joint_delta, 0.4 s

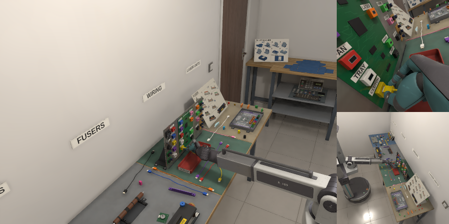R joints 21 82 187 -56 -31 143, 831 -367 919, 89 -12 -44, -19 -98 -11, 0, tips 15 30 122, 17 55 121, 7 33 70, -8 29 64, -17 31 57. Torso joints 601. Base. Camera 378 980 1964, 34 -81 -47, -93 -36 -6

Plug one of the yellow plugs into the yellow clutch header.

R512487496455568520500t503523491i504478490m500500500r499500500l501500501 B500500500
